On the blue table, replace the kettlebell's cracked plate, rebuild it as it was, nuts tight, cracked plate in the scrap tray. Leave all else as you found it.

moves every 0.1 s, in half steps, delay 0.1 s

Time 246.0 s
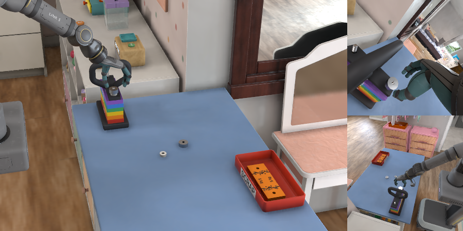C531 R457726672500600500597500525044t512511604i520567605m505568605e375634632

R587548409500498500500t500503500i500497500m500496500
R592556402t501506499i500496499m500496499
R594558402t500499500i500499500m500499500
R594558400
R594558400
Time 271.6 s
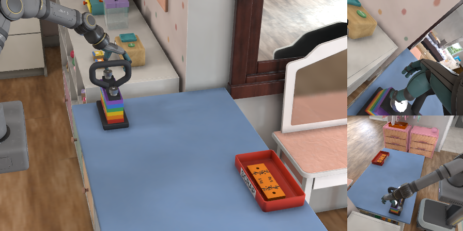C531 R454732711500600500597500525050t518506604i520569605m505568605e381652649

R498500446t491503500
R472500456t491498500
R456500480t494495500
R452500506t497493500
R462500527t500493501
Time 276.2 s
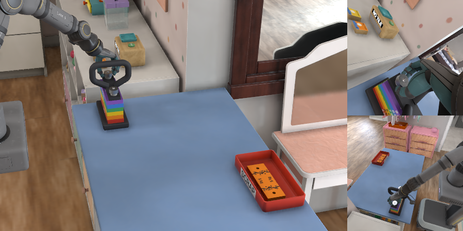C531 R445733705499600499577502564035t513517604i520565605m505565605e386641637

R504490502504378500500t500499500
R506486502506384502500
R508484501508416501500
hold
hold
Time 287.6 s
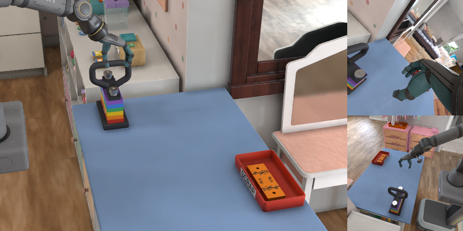C531 R460697652500600500597500525046t512510605i520568605m506569605e375624599

hold
hold
hold
hold
hold
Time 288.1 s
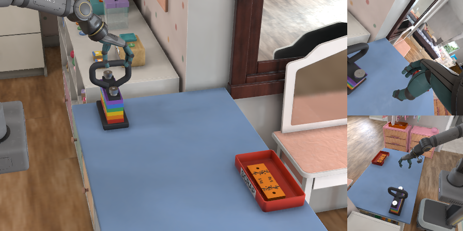C531 R460697652500600500597500525046t512510605i520568605m506569605e375624599

hold
hold
hold
hold
hold
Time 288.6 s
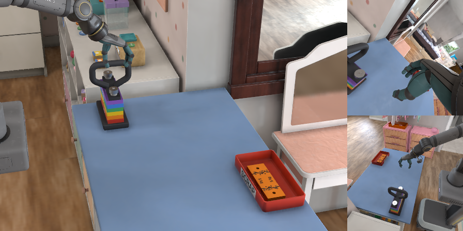C531 R460697652500600500597500525046t512510605i520568605m506569605e375624600

done
